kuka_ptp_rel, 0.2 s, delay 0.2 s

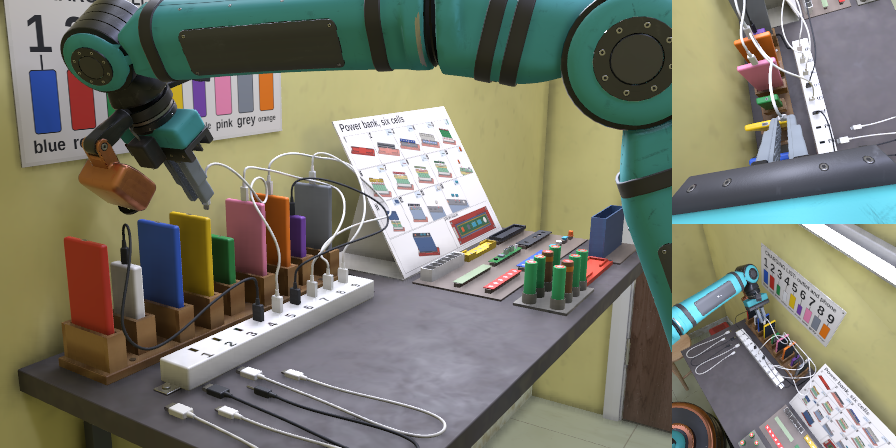R joints -29 16 77 -32 97 -74, 749 244 206, 10 -54 -84, -98 -19 0, 11. Base. Camera -55 753 384, 71 -67 -23, -69 -73 -1

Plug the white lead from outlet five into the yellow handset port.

PTP_REL {A1 0.32, A2 1.27, A3 -1.68, A4 -0.07, A5 0.20, A6 -0.50}
GRIP(0.0)
